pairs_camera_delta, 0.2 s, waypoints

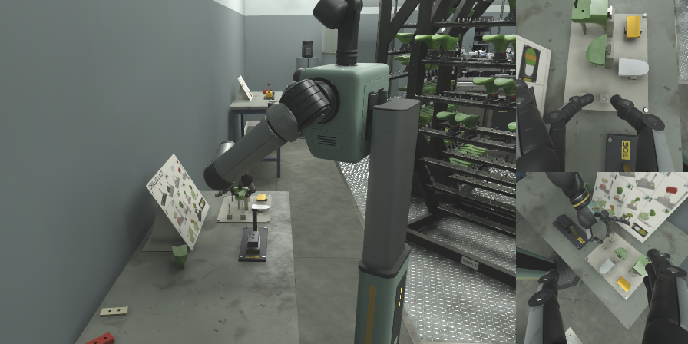R 55 -147 1828, -43 89 -16, -71 -22 67, 126, tips 0 -75 145, 23 74 147, 0 74 147, -23 74 147. L -70 95 1787, -2 64 76, 100 7 -4, 24, tips 0 22 145, 23 -103 129, 0 -20 147, -23 -103 129. Base. Camera 773, -1 -95 -32

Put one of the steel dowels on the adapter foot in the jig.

R: position x=-1 y=+0 z=-1 rotation rx=+0.1 ry=+0.0 rz=+0.0 | L: position x=+0 y=+9 z=+2 rotation rx=-0.3 ry=-0.5 rz=-0.1 grip=+1 thumb thumb_x=+0 thumb_y=+1 thumb_z=+0 index index_x=+0 index_y=+0 index_z=+0 middle middle_x=+0 middle_y=+0 middle_z=+0 ring ring_x=+0 ring_y=+0 ring_z=+0 | base forward=+0 left=+0 turn_left=+0.0
